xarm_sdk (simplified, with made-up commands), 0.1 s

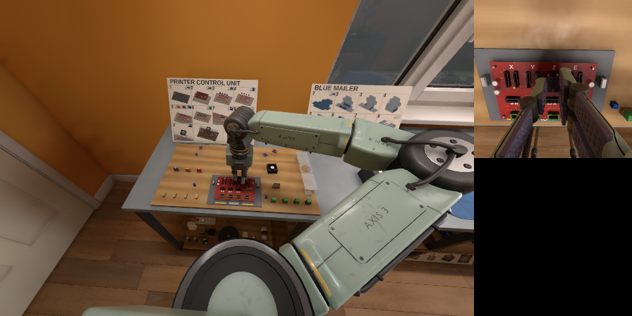R 589 22 67, 0 0 -100, 2 -100 0, 14. Base. Head 4 48. Camera 234 5 568, 67 5 -74, 7 -100 0
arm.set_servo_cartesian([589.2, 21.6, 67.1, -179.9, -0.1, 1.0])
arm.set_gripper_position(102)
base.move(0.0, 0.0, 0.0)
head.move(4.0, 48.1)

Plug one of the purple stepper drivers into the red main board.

arm.set_servo_cartesian([587.6, 20.3, 65.3, -179.9, -0.1, 0.5])
arm.set_gripper_position(0)
base.move(-0.1, 0.0, 0.0)
